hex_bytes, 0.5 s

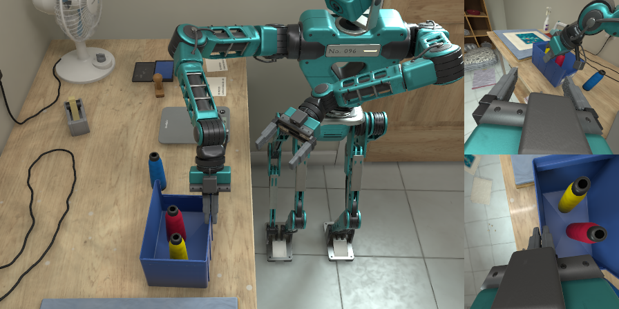R -53 964 720, 0 86 -50, -100 0 0, 7. L 107 882 856, -64 24 -73, -75 0 66, 94. Camera 1075, 0 72 69, 100 0 0

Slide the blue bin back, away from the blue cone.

80E80580380481A7EB933800800800800800800000
